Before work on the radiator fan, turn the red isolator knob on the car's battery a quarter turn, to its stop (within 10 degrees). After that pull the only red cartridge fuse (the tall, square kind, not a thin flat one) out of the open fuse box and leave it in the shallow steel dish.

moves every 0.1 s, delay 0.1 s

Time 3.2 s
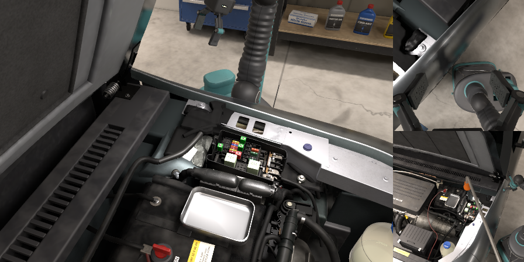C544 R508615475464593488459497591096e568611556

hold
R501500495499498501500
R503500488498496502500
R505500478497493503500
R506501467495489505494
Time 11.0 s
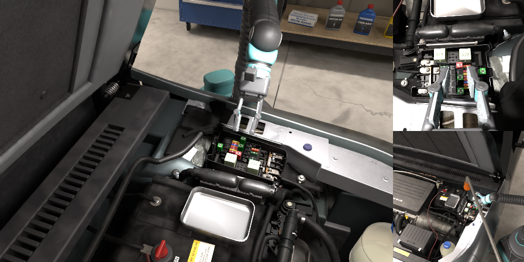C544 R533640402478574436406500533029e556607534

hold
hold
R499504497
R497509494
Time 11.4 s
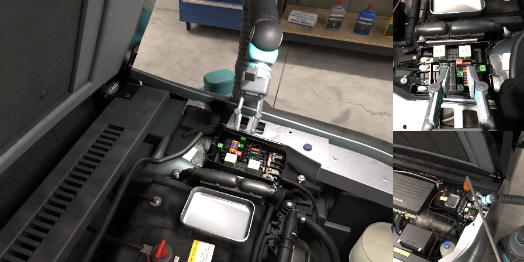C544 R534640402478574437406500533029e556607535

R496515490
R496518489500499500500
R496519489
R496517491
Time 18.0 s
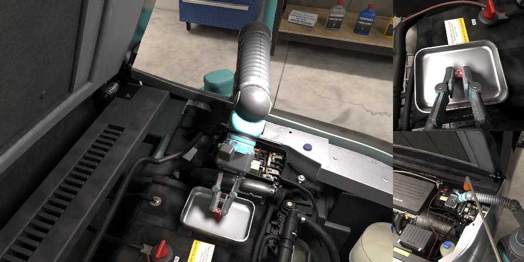C544 R515651350469569435409499542013e548621483

hold
hold
hold
hold
R501497501500500500507
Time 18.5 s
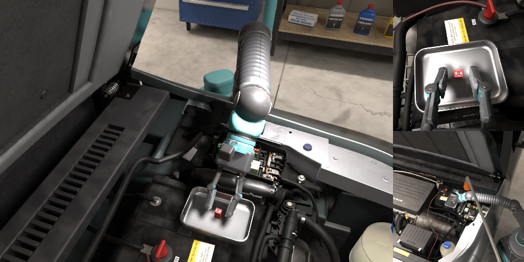C544 R515651350469569435409499542036e548621483

R501492503
R503484506500500500540
R504477510500500500540
R506471513500500500540
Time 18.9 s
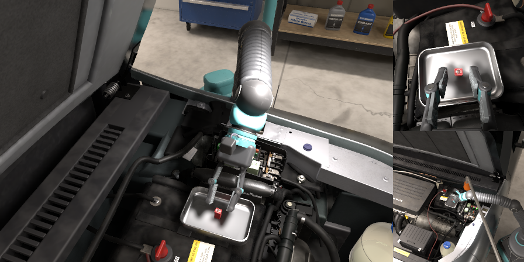C544 R516646352469569435409499542039e548620484

R507467516500500500540
R508469516500500500535
R507473515
R506480511
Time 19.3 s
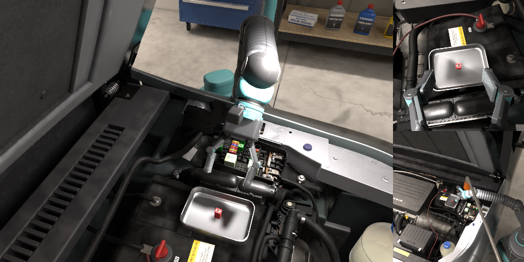C544 R519633358469569435409499542076e550618488

R504484508
R503491505
R501497502
hold
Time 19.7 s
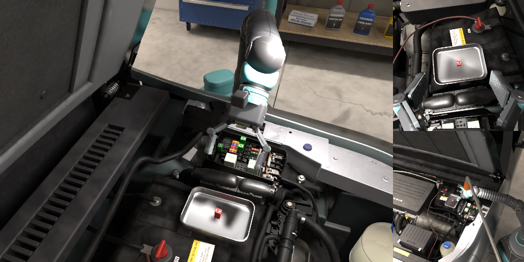C544 R521627362469569435409499542096e551617491

hold
hold
hold
hold
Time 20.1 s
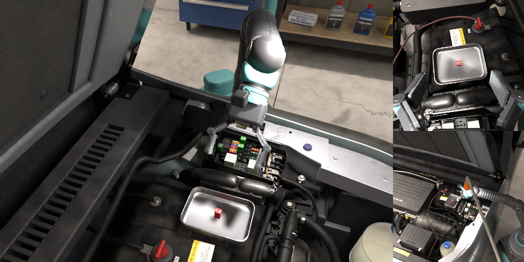C544 R521627362469569435409499542096e551617491

hold
hold
hold
hold
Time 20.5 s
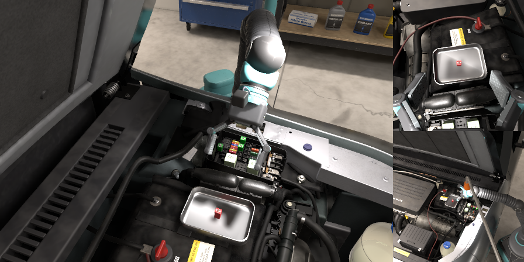C544 R521627362469569435409499542096e551617491

done
